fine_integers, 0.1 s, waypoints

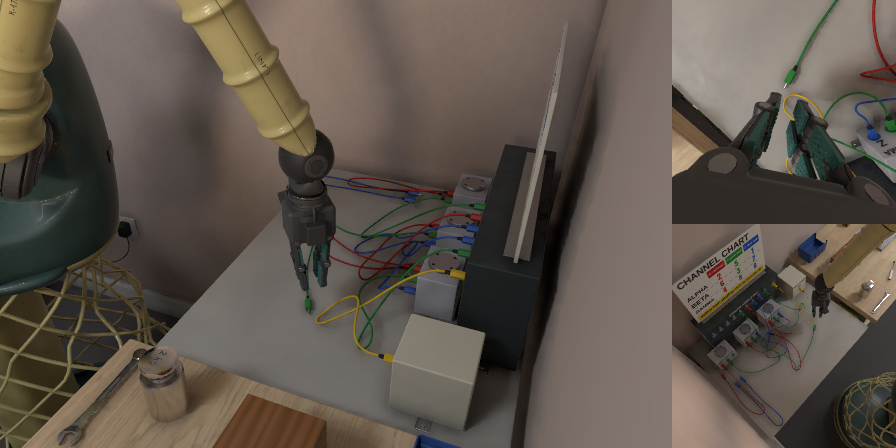R 548 -385 115, 0 0 -100, 100 5 0, 20. Base. Camera 401 -1113 709, 21 81 -55, 97 -26 0
54769,-38544,11504,21665,22692,25,1967,0,0,0

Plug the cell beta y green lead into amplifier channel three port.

54988,-34386,8410,23436,20859,0,1966,-42,4,6
